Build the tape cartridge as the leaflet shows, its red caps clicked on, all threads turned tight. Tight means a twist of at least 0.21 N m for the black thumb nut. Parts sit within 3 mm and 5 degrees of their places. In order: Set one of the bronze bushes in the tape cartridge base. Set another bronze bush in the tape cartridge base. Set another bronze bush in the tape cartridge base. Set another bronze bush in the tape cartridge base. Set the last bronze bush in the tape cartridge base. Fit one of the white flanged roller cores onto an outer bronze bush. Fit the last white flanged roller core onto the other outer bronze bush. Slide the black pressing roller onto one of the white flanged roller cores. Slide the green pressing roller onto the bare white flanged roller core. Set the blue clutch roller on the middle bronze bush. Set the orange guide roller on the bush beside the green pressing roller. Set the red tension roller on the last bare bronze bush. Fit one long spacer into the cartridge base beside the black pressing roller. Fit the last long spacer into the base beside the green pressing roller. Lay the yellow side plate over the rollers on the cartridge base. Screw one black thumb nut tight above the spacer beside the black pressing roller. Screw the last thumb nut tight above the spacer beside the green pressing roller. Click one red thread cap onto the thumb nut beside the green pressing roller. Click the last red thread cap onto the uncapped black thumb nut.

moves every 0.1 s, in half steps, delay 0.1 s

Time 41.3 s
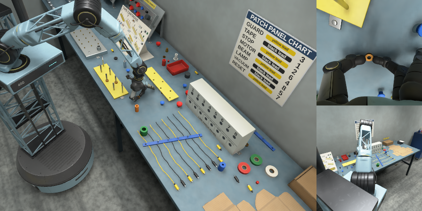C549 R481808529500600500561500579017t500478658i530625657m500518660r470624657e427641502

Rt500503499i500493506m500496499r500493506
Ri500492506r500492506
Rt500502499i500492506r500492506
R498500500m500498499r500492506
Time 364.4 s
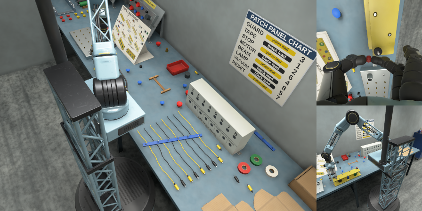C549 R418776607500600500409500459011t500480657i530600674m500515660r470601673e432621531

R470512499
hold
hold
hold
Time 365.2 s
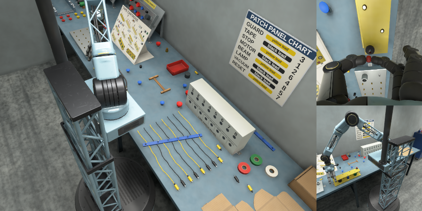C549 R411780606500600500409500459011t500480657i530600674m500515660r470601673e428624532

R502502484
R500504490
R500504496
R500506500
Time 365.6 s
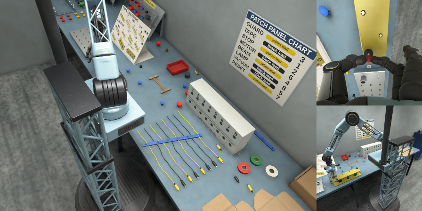C549 R411780603500600500409500458011t500480657i530600674m500515660r470601673e428623531

R500508500
R500512500
R500514500
R502510500
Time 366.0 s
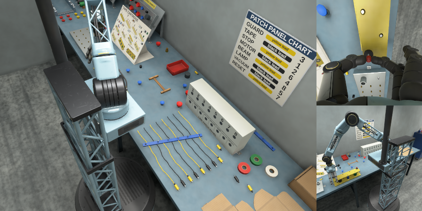C549 R411783603500600500409500458011t500480657i530600674m500515660r470601673e428624532

R502504498
hold
hold
R500500500
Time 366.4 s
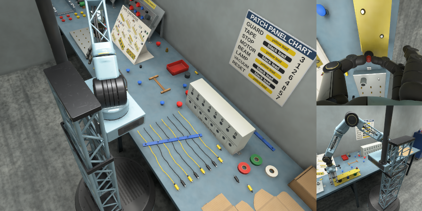C549 R411784603500600500409500458011t500480657i530600674m500515660r470601673e428625532

R500502500t500502499m500497498r500499500
R500504500t500501500m500499500
R500504500t500499500m500501500r500501500
Rr500501500
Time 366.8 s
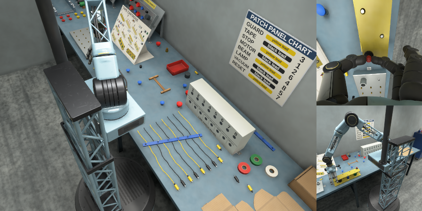C549 R411784603500600500409500458011t500480658i530600674m500515660r470600674e428625533

Rt500498500m500501500
Rm500501500
Rt500497500m500502500
R500496498t500498500
R498480498t500499500i500506497m500503500r500505497
R498466500t500501500i500515491m500502500r500514491
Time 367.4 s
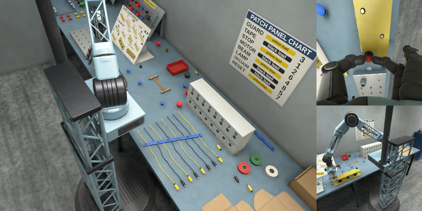C549 R411784603500600500409500458016t500478658i530600674m500517660r470601673e428625533

R500472500i500516490r500516489
Ri500515489r500516489
R500498500i500511491r500511491
Rt500502500i500509493m500498500r500508493
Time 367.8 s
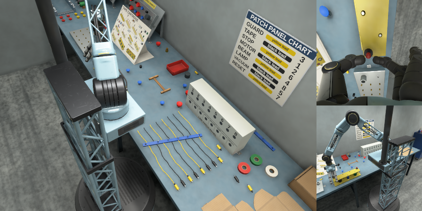C549 R411780603500600500409500458018t500478657i530616664m500519660r470617664e429622531

Rt500505500m500495500
hold
Rm500495500
Rt500503500m500495500
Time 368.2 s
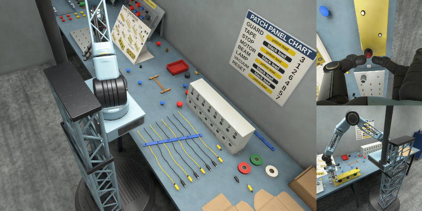C549 R411779603500600500409500458011t500481657i530625657m500516660r470619662e429622531

Rt500503500m500495500
Rt500504500m500495500
Rt500504500m500495500
Rt500504500
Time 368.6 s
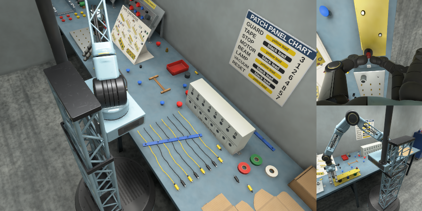C549 R411779603500600500409500458003t500484658i530625657m500511660r470619662e429622531

Rt500504500
R500502500t500504500
R500506500t500501499i500499501m500497498r500505496
R500512500t500501499i500496503m500495498r500502498
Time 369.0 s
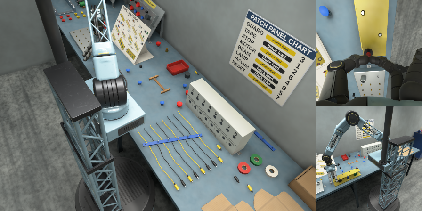C549 R411780603500600500409500458000t500488658i530625657m500508661r470619662e429622531

R500512498i500495505r500499500
R500512498t500504498i500495504m500492496
R502516498t500509495i500493506m500484491r500499501
R502520498t500514491i500492506m500477484r500499500
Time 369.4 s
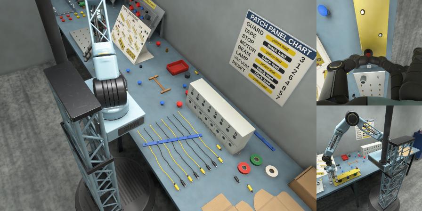C549 R411781603500600500409500458000t500488657i530620661m500507659r470615665e429623531

R502522498i500492506m500477485r500498502
R500526498i500493505r500495503
Ri500492505r500492505
R500520498t500513494i500492505r500492505
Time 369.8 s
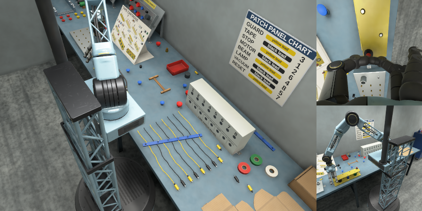C549 R411782603500600500409500458000t500489655i530611668m500506657r470613667e429624532

R500508498r500492505e490504500
R500496498i500496502m500478487r500493504e492496494
R500494498t500508497i500503498m500486492r500501499e496496496
R502496498t500498500i500514491m500501499r500514491e500498500
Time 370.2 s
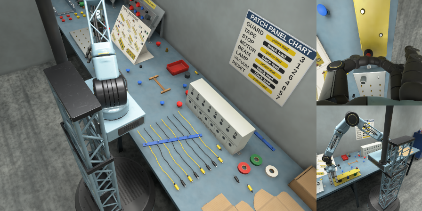C549 R411781603500600500409500458000t500489656i530604672m500505658r470603673e427624531

Rt500491502i500516489m500512501r500520486e500498500
Rt500490502i500513490m500512501r500518486
Rt500492502r500507494
Rt500495501i500506495m500505501r500505496
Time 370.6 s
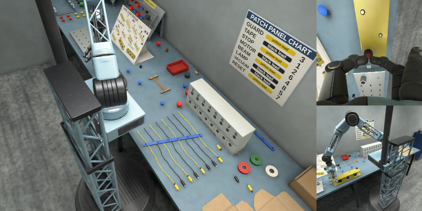C549 R411781603500600500409500458006t500484657i530616664m500514659r470618663e427623531

Rt500498500i500505496r500503497
Rr500505496
R500514498i500505496r500505496
R500526498i500505496r500505496
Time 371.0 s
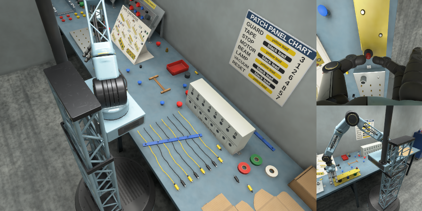C549 R411781603500600500409500458015t500479658i530620661m500518660r470619662e427623531

R500522500i500504496r500504496
R500508500
Ri500503498r500502498
Ri500504496r500504496
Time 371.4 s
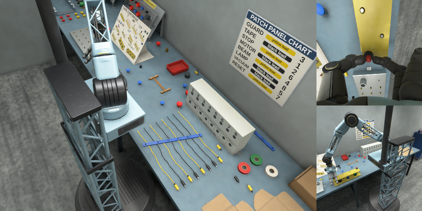C549 R411785603500600500409500458016t500479658i530622660m500518660r470622659e427626533

Ri500503497m500499500r500503497
Rm500495500
R500502498
R500500500m500495500
